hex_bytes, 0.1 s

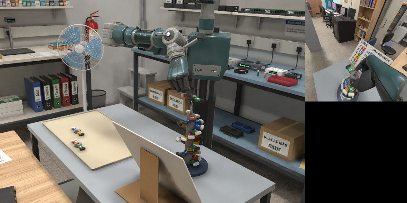R 141 325 1003, 40 91 -13, -29 -1 -96, 13, tips 16 28 124, 16 67 125, 7 45 63, -10 43 56, -22 42 51. Base. Camera 1457, 1 33 94, 100 -2 0

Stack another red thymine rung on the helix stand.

7F17FF80B800800800FFF800800800800800800800800800800800800800800800800800800
